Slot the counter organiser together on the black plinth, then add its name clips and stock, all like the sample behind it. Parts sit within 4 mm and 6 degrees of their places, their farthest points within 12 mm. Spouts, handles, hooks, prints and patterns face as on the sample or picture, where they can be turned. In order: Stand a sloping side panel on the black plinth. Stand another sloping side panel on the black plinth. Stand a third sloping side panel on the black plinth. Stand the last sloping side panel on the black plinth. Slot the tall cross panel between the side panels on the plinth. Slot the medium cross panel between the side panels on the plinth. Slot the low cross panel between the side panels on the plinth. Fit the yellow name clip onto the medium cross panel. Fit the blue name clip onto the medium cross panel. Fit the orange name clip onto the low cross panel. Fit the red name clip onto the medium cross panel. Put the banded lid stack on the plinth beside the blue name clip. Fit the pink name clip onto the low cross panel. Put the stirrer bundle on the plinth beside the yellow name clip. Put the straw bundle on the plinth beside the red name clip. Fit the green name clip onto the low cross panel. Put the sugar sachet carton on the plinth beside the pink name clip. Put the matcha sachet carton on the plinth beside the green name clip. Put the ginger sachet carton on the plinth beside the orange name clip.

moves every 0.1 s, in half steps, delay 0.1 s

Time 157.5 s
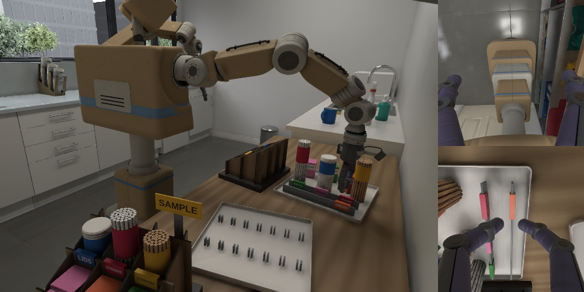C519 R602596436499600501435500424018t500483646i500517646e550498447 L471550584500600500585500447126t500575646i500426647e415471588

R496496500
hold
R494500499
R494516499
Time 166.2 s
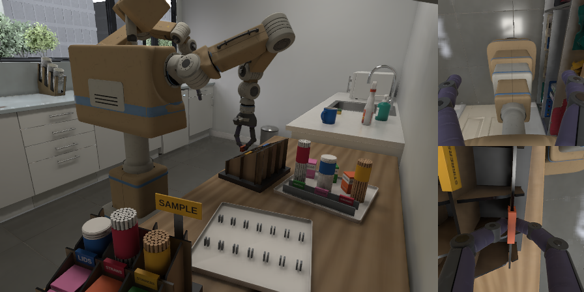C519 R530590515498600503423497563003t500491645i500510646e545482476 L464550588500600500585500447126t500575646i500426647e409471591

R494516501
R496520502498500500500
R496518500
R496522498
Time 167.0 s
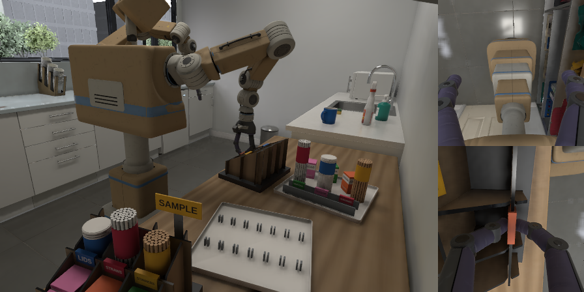C519 R530599515498600501423498563003t500491645i500510645e548487482 L464550588500600500585500447126t500575646i500426647e409471591

R498516498500500500500
R498508498
R498498498
R498498498
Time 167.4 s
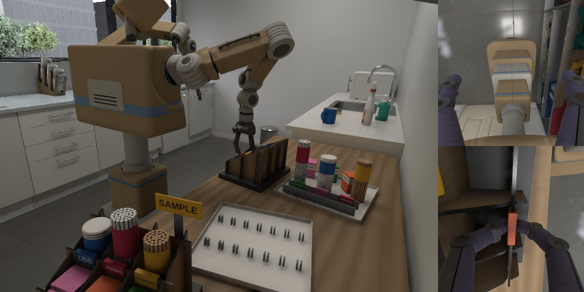C519 R530599515498600501422498563003t500491644i500510645e548487482 L464550588500600500585500447126t500575646i500426647e409471591

hold
hold
hold
Rt500516492i500475487
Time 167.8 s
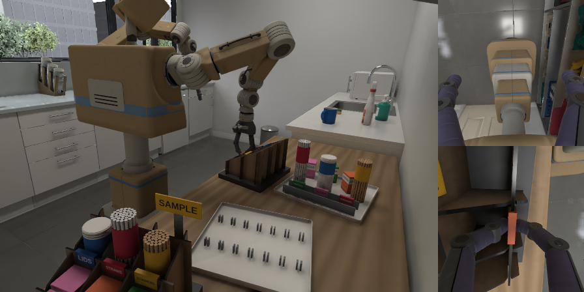C519 R530598515498600501423498563003t500491645i500510645e548487482 L464550588500600500585500447126t500575646i500426647e409471591

Rt500506498i500491497
R496498500t500499500i500501500
Rt500497500i500503500
Rt500496500i500504500
hold
Rt500498500
Rt500497500
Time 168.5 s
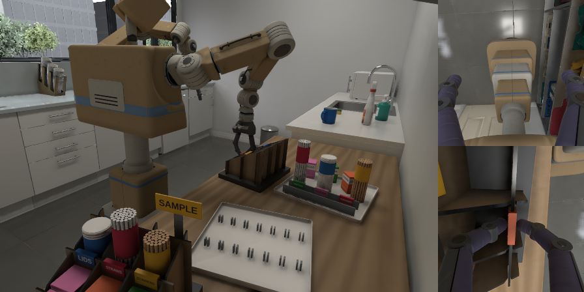C519 R530599515498600501423498563011t500487645i500515646e548487482 L464550588500600500585500447126t500575646i500426647e409471591

Ri500501501
Rt500497501i500502501
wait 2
R498492500t500499500
R498474498
R498450496
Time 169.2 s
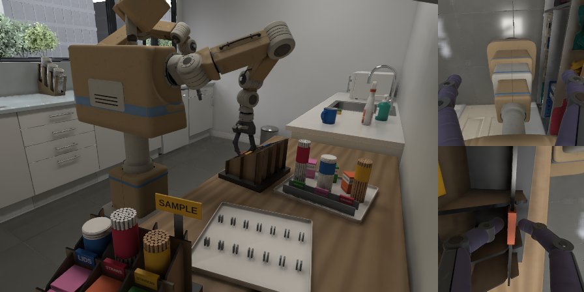C519 R530598515498600501423498563018t500483646i500517647e548487482 L464550588500600500585500447126t500575646i500426647e409471591

R509426489500494498500
R523412476498484496500
R543418459498474496500
R561432445498464496500
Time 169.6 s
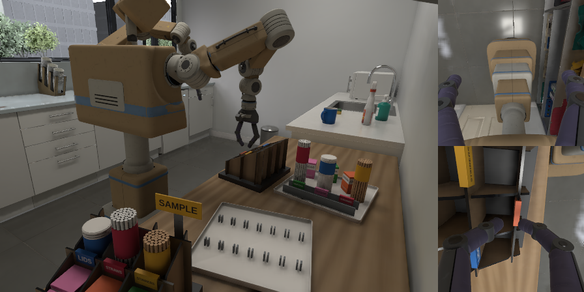C519 R533584512499600501419499559018t500482646i500517647e543479470 L464550588500600500585500447126t500575646i500426647e408471591

R570444438497460494500
R572450432495458491500e463488439
R575456430495456491500e461482453
R575462430495456493500e467482468
